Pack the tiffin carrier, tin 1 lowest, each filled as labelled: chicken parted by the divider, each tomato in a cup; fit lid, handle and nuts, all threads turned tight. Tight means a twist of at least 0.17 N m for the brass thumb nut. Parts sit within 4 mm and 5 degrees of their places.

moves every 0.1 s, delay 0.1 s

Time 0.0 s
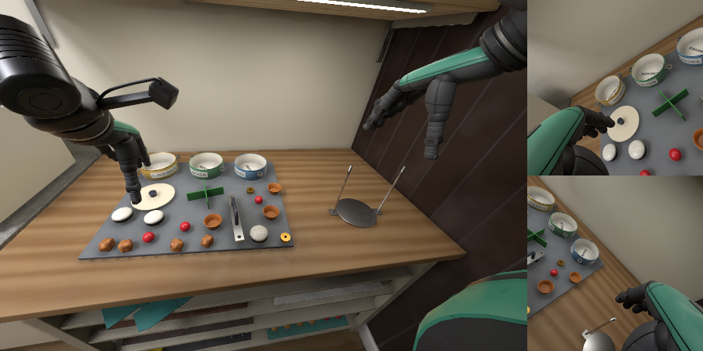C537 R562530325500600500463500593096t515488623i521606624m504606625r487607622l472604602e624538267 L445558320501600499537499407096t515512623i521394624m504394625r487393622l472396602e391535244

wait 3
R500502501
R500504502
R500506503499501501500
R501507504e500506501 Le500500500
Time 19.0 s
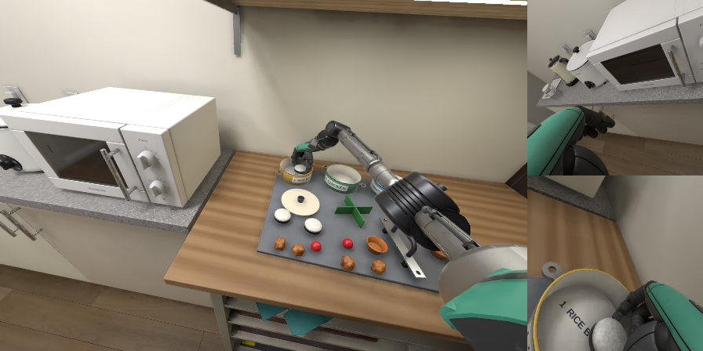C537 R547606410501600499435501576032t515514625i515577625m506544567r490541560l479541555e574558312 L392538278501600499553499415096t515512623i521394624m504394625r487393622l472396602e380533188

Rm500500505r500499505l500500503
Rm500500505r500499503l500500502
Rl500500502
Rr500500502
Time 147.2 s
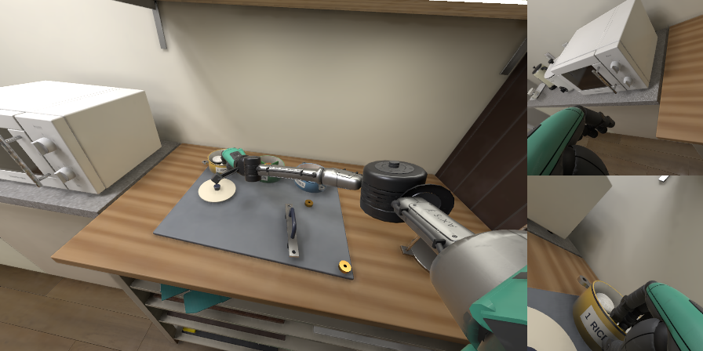C537 R473603401480584550454447571007t515538625i521561625m504560626r487562622l473554610e563553315 L393538278501600499553499415096t515512623i521394624m504394625r487393622l472396602e380533188

Rt501516493i499491497m500494498r500497499
Rt502518491i499489496m500494497
Rt502521490i499488496m500495498r501496499
Rt503524488i500487495m501494497r501495498
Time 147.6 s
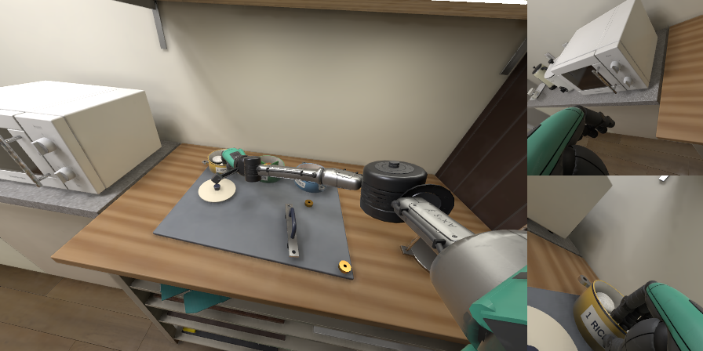C537 R473603401480585549454447571001t516542623i520559625m504557624r487561622l472556610e563553315 L393538278501600499553499415096t515512623i521394624m504394625r487393622l472396602e380533188

Rt503527486i500485494m501493497
Rt504530483i499483493m501492496r500495498
Rt503529484i499484493
Rt502526487i499485494m500494497r500496499
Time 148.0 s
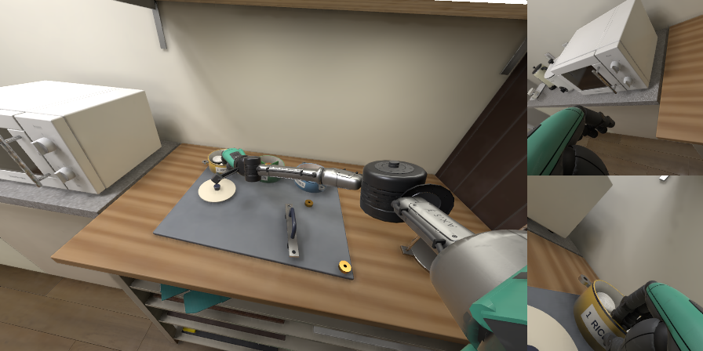C537 R473603401480585549453448571000t516543623i520558625m505556624r487560621l472556609e563553315 L393538278501600499553499415096t515512623i521394624m504394625r487393622l472396602e380533188

Rt503529485i500483493m500492497r501495498
Rt504532482i499481492m500491496
R501498500t503529484i500483493m500492496
Rt504532481i500481491m500491495
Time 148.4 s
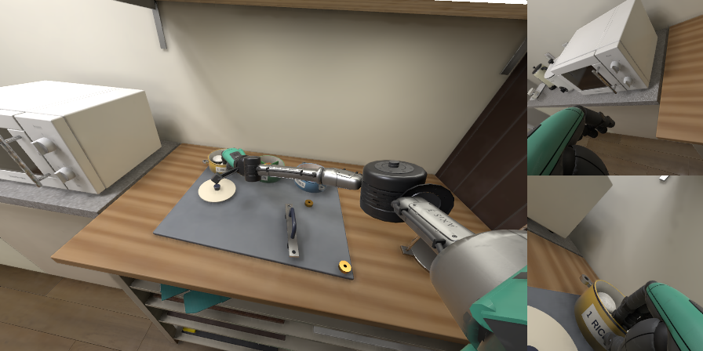C537 R473603401480585549453448571000t516543623i519558624m504556625r488560621l472555609e563553315 L393538278501600499553499415096t515512623i521394624m504394625r487393622l472396602e380533188

R500498500t504533480i501480491
Rt503527485i500483493m501493496r500496499
R500498499t503522489i503486495m501494497r500497499
Rt503522489l501501500
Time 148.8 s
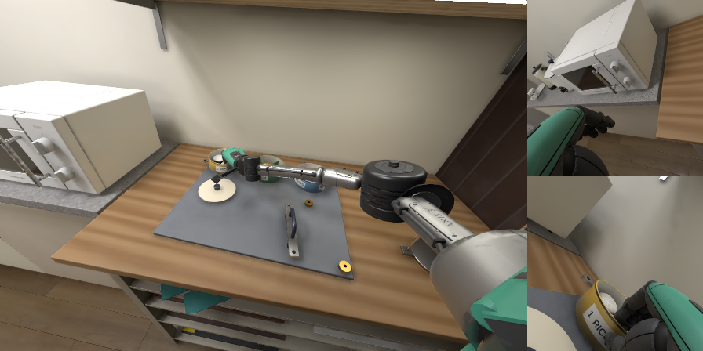C537 R473603401480585549454448571000t516543623i519558625m504556624r488560621l472555609e563553315 L393538278501600499553499415096t515512623i521394624m504394625r487393622l472396602e380533188

R501494499t502522489e501495501
R500485500e502490502
R500472500e505484502
R500460499t501524488i500485494r500496499e507479502
